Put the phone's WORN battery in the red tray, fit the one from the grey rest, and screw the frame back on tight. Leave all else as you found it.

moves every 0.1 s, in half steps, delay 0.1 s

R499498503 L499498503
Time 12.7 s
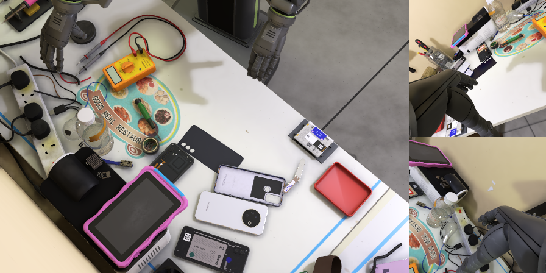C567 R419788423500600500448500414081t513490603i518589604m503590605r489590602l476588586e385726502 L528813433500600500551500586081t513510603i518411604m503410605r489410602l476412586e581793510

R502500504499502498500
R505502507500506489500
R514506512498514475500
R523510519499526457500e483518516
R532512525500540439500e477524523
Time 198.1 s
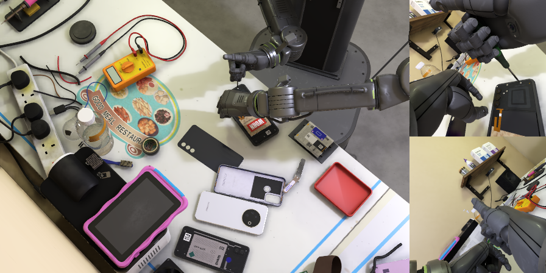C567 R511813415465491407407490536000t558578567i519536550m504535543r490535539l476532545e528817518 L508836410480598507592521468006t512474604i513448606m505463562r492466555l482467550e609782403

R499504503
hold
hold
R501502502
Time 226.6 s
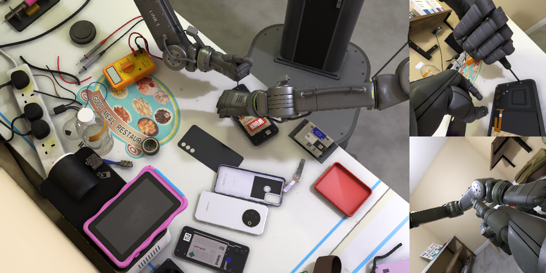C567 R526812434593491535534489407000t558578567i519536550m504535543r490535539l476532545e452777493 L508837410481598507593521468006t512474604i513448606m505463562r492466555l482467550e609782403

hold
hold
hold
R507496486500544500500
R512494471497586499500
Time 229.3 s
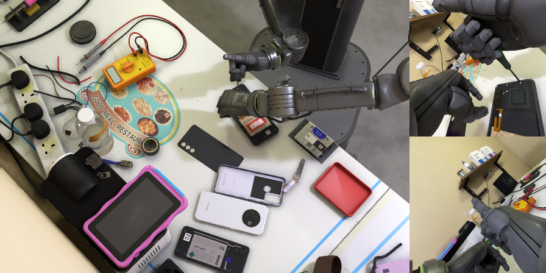C567 R510813415464491407408489537000t558578567i519536550m504535543r490535539l476532545e529817517 L508836410480598507592521468006t512474604i513448606m505463562r492466555l482467550e609782403

R507506501498480501500
R512506502497470499500
R514506503497462499500
R517506504497452499500e440490543
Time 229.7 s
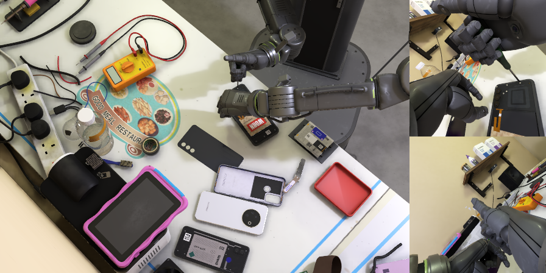C567 R512813415478492403403489523000t558578567i519536550m504535543r490535539l476532545e524816522 L508836410480598507592521468006t512474604i513448606m505463562r492466555l482467550e609782403

R519506505497444499500
R523506508497434499500
R526506511497428499500
R526506515497422499500
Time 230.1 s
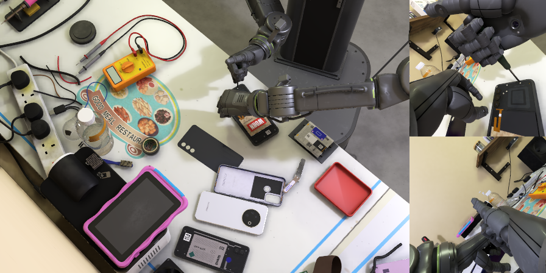C567 R517813415514492401401489487000t558578567i519536550m504535543r490535539l476532545e509813529 L508836410480598507592521468006t512474604i513448606m505463562r492466555l482467550e609782403

R527506517497418499500
R526506520497416499500
R523506523497416499500
R519506525499416498500
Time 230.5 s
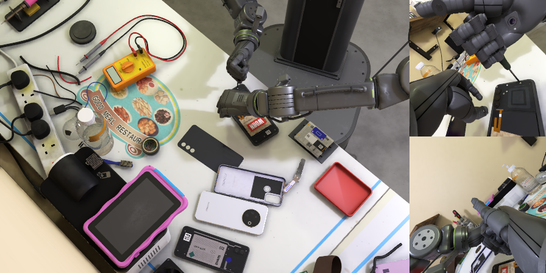C567 R523813418558491419418488443000t558578567i519536550m504535543r490535539l476532545e484805530 L508836410480598507592521468006t512474604i513448606m505463562r492466555l482467550e609782403

R517506525499420498500
R512506523501426497500
R507506523501434497500
R505506522502442499500
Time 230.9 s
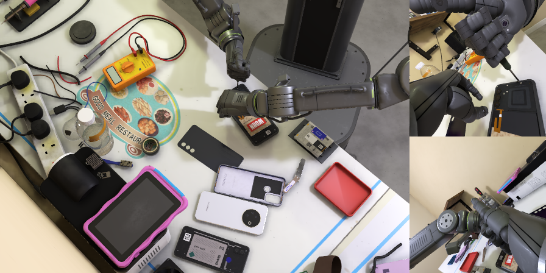C567 R526813423587491451450489414000t558578567i519536550m504535543r490535539l476532545e463791519 L508836410481598507593521468006t512474604i513448606m505463562r492466555l482467550e609782403

R504508520499448498500
R501506519499450498500
R501506519501452497500
R499506518501452497500
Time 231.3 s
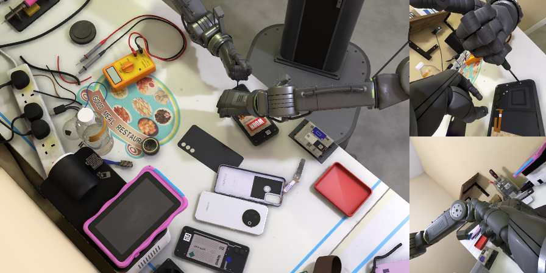C567 R527813427597491478477488403000t558578567i519536550m504535543r490535539l476532545e455783510 L508836410481598507593521468006t512474604i513448606m505463562r492466555l482467550e609782403

R499506518501452497500
R497506519501452497500
R497508519502452499500
R496508517502452499500
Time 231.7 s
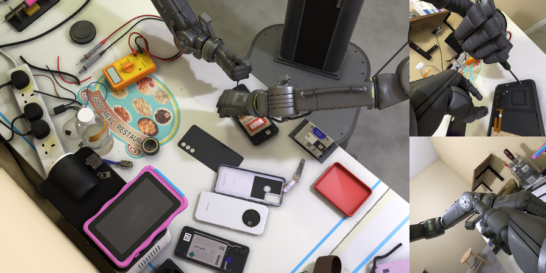C567 R527813430599491506505489401000t558578567i519536550m504535543r490535539l476532545e452779502 L508836410481598507593521468006t512474604i513448606m505463562r492466555l482467550e609782403

R494508518502452499500
R494508516502458499500
R494506511501464497500
R497502508503476497500
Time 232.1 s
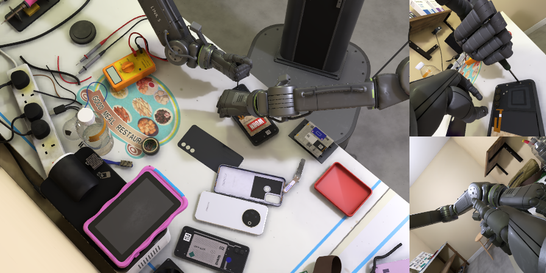C567 R526813434595492530529489405000t558578567i519536550m504535543r490535539l476532545e452777495 L508836410480598507592521468006t512474604i513448606m505463562r492466555l482467550e609782403

R498498505
R500494504
R502492504
hold
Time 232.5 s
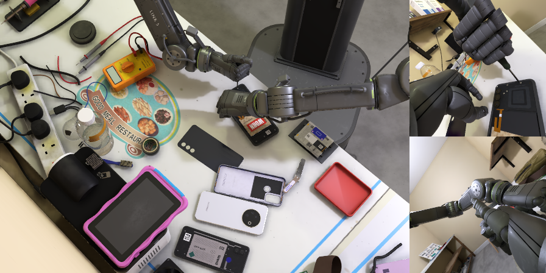C567 R525813434593491535534489407000t558578567i519536550m504535543r490535539l476532545e452777494 L508837410481598507593521468006t512474604i513448606m505463562r492466555l482467550e609782403

R503494501500500500500
R503498501
hold
hold
R507496486499544498500
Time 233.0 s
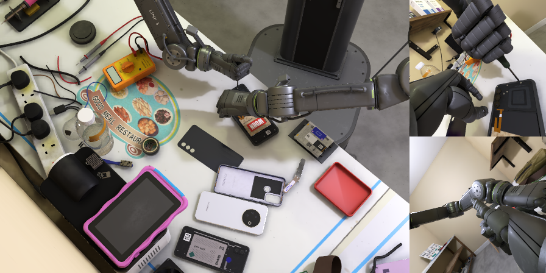C567 R526812434593491535534489407000t558578567i519536550m504535543r490535539l476532545e452777494 L508836410481598507593521468006t512474604i513448606m505463562r492466555l482467550e609782403

R512494471497586499500
R511494463500616500500
R506498463503626501500
R497500462504628500500e597604633
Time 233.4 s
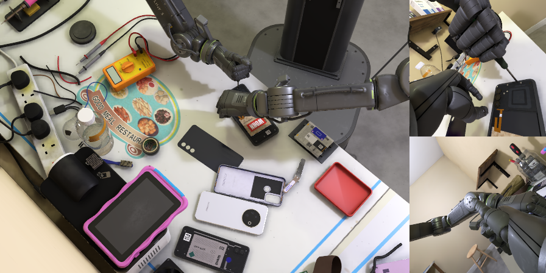C567 R527811427599489488487487402000t558578567i519536550m504535543r490535539l476532545e455783510 L508836410481598507592521468006t512474604i513448606m505463562r492466555l482467550e609782403

R489504463504628500500e648628631
R477504466504630500500e695634613
R466506471504632500500
R458506478506634498500
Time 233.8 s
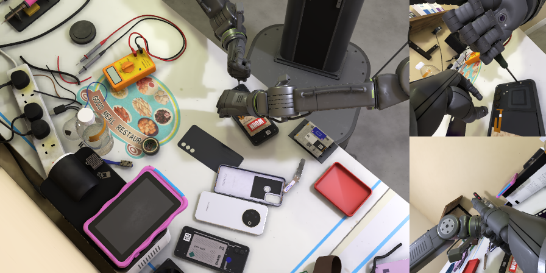C567 R524810419565489425424488437000t558578567i519536550m504535543r490535539l476532545e483804529 L508836410481598507593521468006t512474604i513448606m505463562r492466555l482467550e609782403

R456508484506634498500e738582487
R457508490504634498500e716560442
R459506495504626498500e688540410
R474504500501590497500
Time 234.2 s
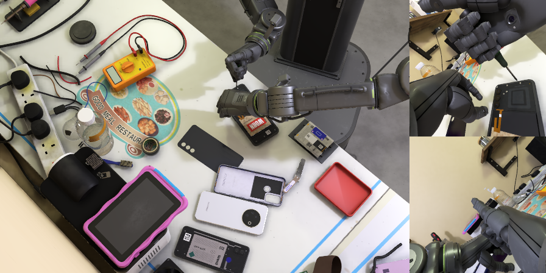C567 R514812415493490401401488508000t558578567i519536550m504535543r490535539l476532545e520816523 L508836410480598507592521468006t512474604i513448606m505463562r492466555l482467550e609782403

R488502503
R497502503
R499502503
R499504503
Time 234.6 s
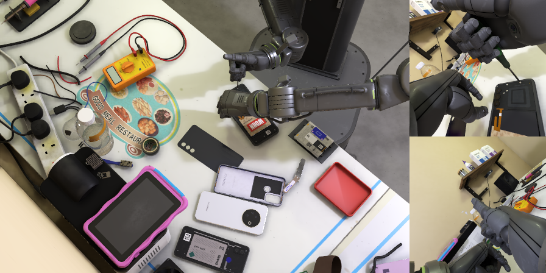C567 R510813415464491407408489537000t558578567i519536550m504535543r490535539l476532545e528817518 L508836410480598507592521468006t512474604i513448606m505463562r492466555l482467550e609782403

hold
R501502502
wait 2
R501504502
R501508502
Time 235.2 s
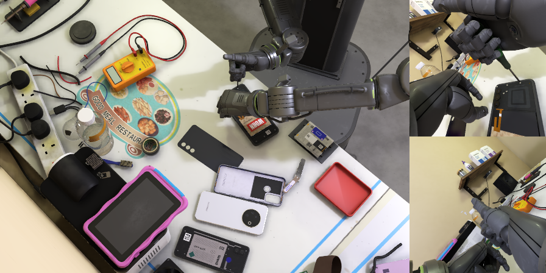C567 R510813415464491407408489537000t558578567i519536550m504535543r490535539l476532545e528817517 L508836410480598507592521468006t512474604i513448606m505463562r492466555l482467550e609782403

R505508502500492500500
R507508501500482500500
R512506502498470501500
R514506503497460499500
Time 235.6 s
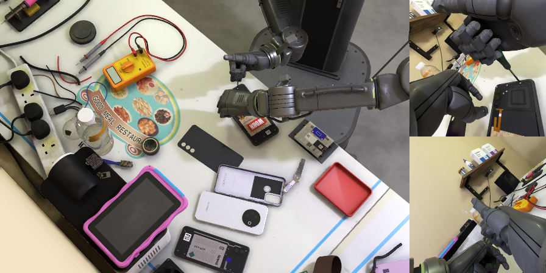C567 R511813415470492405406489531000t558578567i519536550m504535543r490535539l476532545e525817520 L508836410480598507592521468006t512474604i513448606m505463562r492466555l482467550e609782403

R517506504497452499500
R519506505497444499500
R523506508497434499500
R526506511497426499500
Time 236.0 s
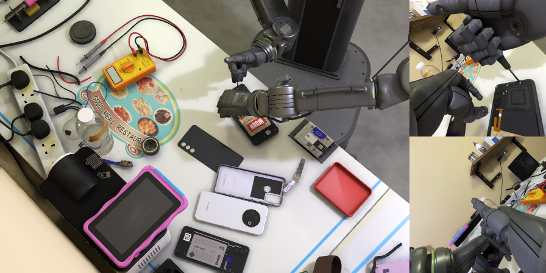C567 R515813415498492400401489503000t558578567i519536550m504535543r490535539l476532545e512815527 L508836410480598507592521468006t512474604i513448606m505463562r492466555l482467550e609782403

R526506515497422499500
R527506517497418499500e346446506
R524506520497416499500
R523506523497416499500
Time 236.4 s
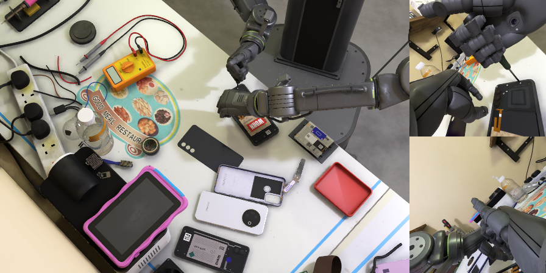C567 R521813417542491410409489459000t558578567i519536550m504535543r490535539l476532545e488807530 L508836410480598507592521468006t512474604i513448606m505463562r492466555l482467550e609782403

R519506525499418498500
R517506525499420498500
R512506523501426497500
R507508523501434497500
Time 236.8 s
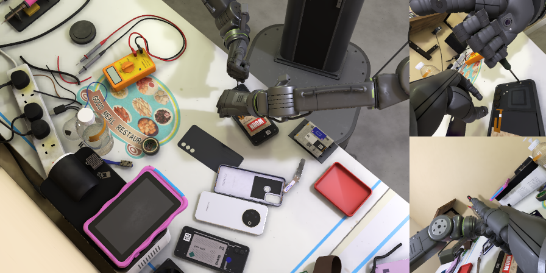C567 R526813421579491439438488422000t558578567i519536550m504535543r490535539l476532545e466794521 L508836410481598507593521468006t512474604i513448606m505463562r492466555l482467550e609782403

R505508522502442499500
R504508520499448498500
R501506519499450498500
R500506520501452497500
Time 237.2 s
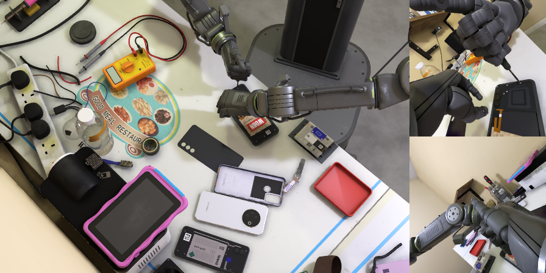C567 R527813425594492468467488406000t558578567i519536550m504535543r490535539l476532545e456785512 L508836410480598507593521468006t512474604i513448606m505463562r492466555l482467550e609782403

R499506518501452497500
R499506518501452497500
R497508519501452497500
R497508519502452499500
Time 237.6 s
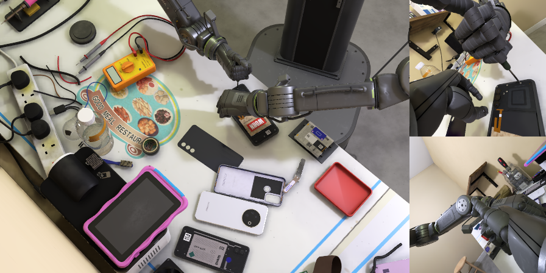C567 R527813429600491495494489401000t558578567i519536550m504535543r490535539l476532545e453779504 L508836410481598507593521468006t512474604i513448606m505463562r492466555l482467550e609782403

R494508518502452499500
R494508516502452499500
R493508514501456497500
R495506513501464497500
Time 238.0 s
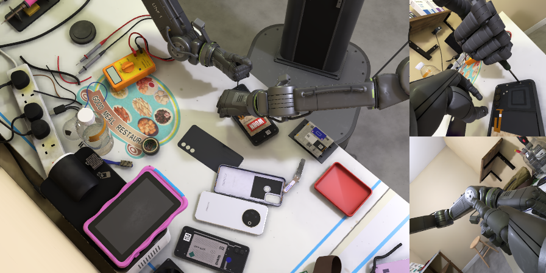C567 R526813433597492523522489403000t558578567i519536550m504535543r490535539l476532545e452777496 L508836410480598507593521468006t512474604i513448606m505463562r492466555l482467550e609782403

R497502508502476499500
R498498505
R499496503
R501492502
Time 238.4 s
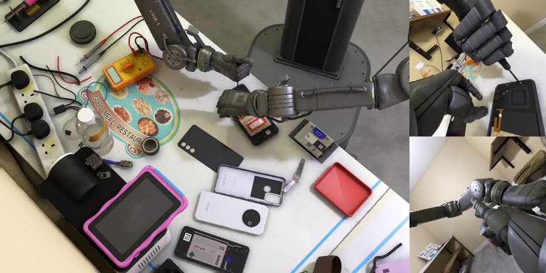C567 R526813434593492535534489407000t558578567i519536550m504535543r490535539l476532545e452777493 L508837410481598507593521468006t512474604i513448606m505463562r492466555l482467550e609782403

R503490503501500497500
L503498503
hold
hold
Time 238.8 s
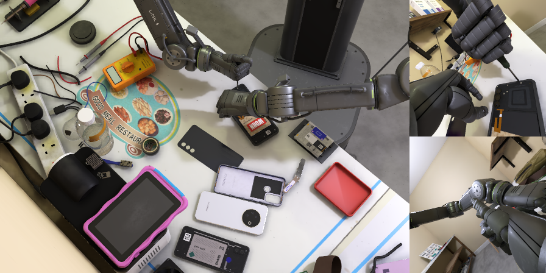C567 R526812434593491535534489407000t558578567i519536550m504535543r490535539l476532545e451776493 L508836410481598507592521468006t512474604i513448606m505463562r492466555l482467550e609782403

hold
R507496486499542498500
R512494471497586499500
R511494463500618500500
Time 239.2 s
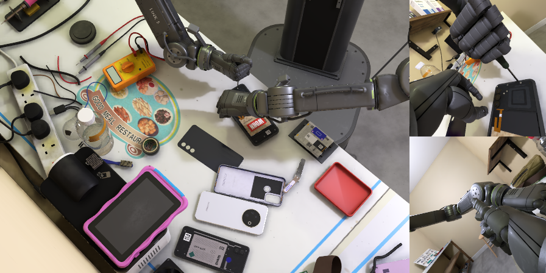C567 R527811431598490515514488402000t558578567i519536550m504535543r490535539l476532545e452778499 L508837410481598507592521468006t512474604i513448606m505463562r492466555l482467550e609782403

R506498463503626501500
R498502464504628500500e594602630
R489504463504628500500e641626625
R477506466504630500500e685632609
